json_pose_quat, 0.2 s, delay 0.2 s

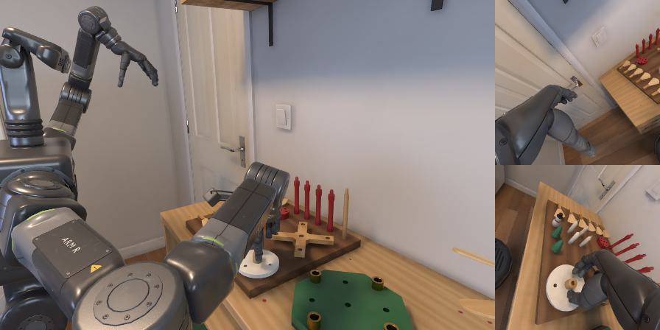R 428 -280 66, 0 0 -100, 50 87 0, 34, tips 15 22 124, 24 71 125, 6 72 125, -10 40 66, -22 39 60. L 330 304 452, 0 0 -100, -100 0 0, 96, tips 15 12 123, 21 -106 124, 4 -106 125, -13 -107 122, -28 -104 102. Base. Camera 113 -785 437, 49 83 -27, 86 -52 -4
{"right": {"position": [0.428, -0.280, 0.066], "rotation": [0.000, -0.257, -0.966, 0.001], "gripper": 0.034, "thumb": [0.015, 0.022, 0.124], "index": [0.024, 0.071, 0.125], "middle": [0.006, 0.072, 0.125], "ring": [-0.010, 0.040, 0.066], "little": [-0.022, 0.039, 0.060]}, "left": {"position": [0.330, 0.304, 0.452], "rotation": [0.002, 0.707, -0.707, 0.000], "gripper": 0.096, "thumb": [0.015, 0.012, 0.123], "index": [0.021, -0.106, 0.124], "middle": [0.004, -0.106, 0.125], "ring": [-0.013, -0.107, 0.122], "little": [-0.028, -0.104, 0.102]}, "base": [0.000, 0.000, 0.000]}

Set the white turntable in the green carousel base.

{"right": {"position": [0.427, -0.282, 0.053], "gripper": 0.021, "thumb": [0.015, 0.029, 0.124], "index": [0.024, 0.063, 0.126], "middle": [0.006, 0.065, 0.125], "ring": [-0.010, 0.041, 0.065], "little": [-0.021, 0.039, 0.060]}, "left": {"position": [0.330, 0.303, 0.453]}}
